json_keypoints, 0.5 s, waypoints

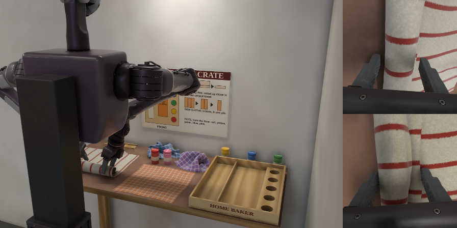R 318 95 31, -1 34 -94, 100 0 -1, 63. L 305 221 32, 51 1 -86, 86 -1 51, 58. Base. Camera -828 -661 672, 89 35 -28, 37 -93 0
{"right": {"points": [318.5, 54.0, 143.6, 276.1, 94.9, 31.1, 359.2, 95.0, 30.5]}, "left": {"points": [244.0, 220.8, 135.2, 338.5, 221.0, 51.6, 271.5, 221.8, 12.0]}, "base": [0.0, 0.0, 0.000]}

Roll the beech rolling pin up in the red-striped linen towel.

{"right": {"points": [316.8, 53.9, 143.2, 275.5, 94.9, 30.3, 358.5, 94.6, 30.4]}, "left": {"points": [244.4, 221.7, 133.3, 337.8, 220.9, 49.6, 275.6, 221.4, 11.8]}}
